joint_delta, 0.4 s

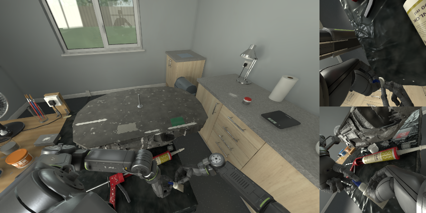R joints 49 12 -81 60 121 -69 -3, 361 81 987, -93 24 -29, 35 85 -40, 2, tips 14 35 101, 19 48 104, 5 51 104, -9 36 47, -18 35 43. L joints 13 57 -52 134 -127 61 42, 326 108 1009, 62 -56 -54, 70 10 71, 4, tips 17 -29 104, 21 -47 105, 5 -44 104, -8 -36 47, -18 -35 43. Torso joints 919. Camera 128 45 1602, 68 40 -62, 51 -86 0

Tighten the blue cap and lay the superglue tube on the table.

R500500499501499500501505t500495502i500502501m500498500r500499503l501499503 L502497498502490507502496t496485495i498508497m500503499r500500500l500500500
